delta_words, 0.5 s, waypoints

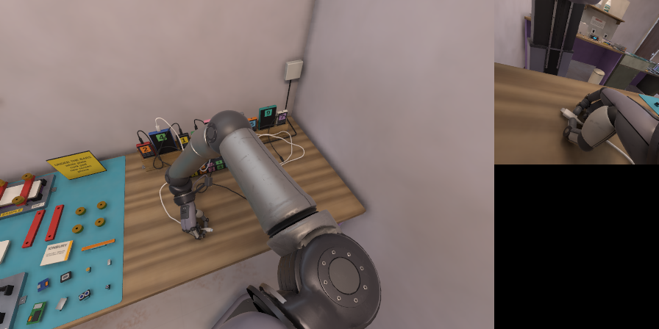R -132 639 239, 48 87 -12, -15 -5 -99, 1, tips 15 28 90, 16 47 91, 6 37 58, -8 34 52. Base. Head -45 51. Camera 1487, 0 78 63, 100 0 0

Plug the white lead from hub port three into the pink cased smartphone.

R up 26 close 1t501510495i502490493m500500496r500500497 B500500500 E501500
